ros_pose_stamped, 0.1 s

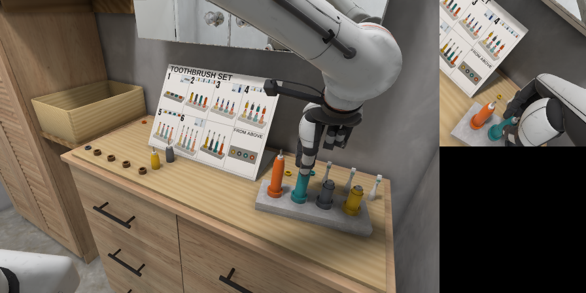R 424 -544 141, 2 2 -100, 98 -22 2, 11, tips 21 48 176, 33 78 178, 8 84 177, -14 61 80, -31 59 72. Camera -77 -392 455, 87 9 -49, 11 -99 2
pose: {position: {x: 0.4236, y: -0.5440, z: 0.1415}, orientation: {x: -0.780, y: -0.626, z: -0.015, w: 0.002}}
gripper: {position: 0.0114}
thumb: {thumb_x: 0.0211, thumb_y: 0.0482, thumb_z: 0.1761}
index: {index_x: 0.0333, index_y: 0.0781, index_z: 0.1778}
middle: {middle_x: 0.0082, middle_y: 0.0837, middle_z: 0.1770}
ring: {ring_x: -0.0141, ring_y: 0.0608, ring_z: 0.0798}
little: {little_x: -0.0312, little_y: 0.0593, little_z: 0.0724}

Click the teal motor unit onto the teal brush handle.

pose: {position: {x: 0.4221, y: -0.5428, z: 0.1234}, orientation: {x: -0.780, y: -0.626, z: -0.015, w: 0.007}}
gripper: {position: 0.0003}
thumb: {thumb_x: 0.0242, thumb_y: 0.0751, thumb_z: 0.1661}
index: {index_x: 0.0308, index_y: 0.0661, index_z: 0.1727}
middle: {middle_x: 0.0080, middle_y: 0.0713, middle_z: 0.1719}
ring: {ring_x: -0.0143, ring_y: 0.0610, ring_z: 0.0795}
little: {little_x: -0.0311, little_y: 0.0592, little_z: 0.0729}
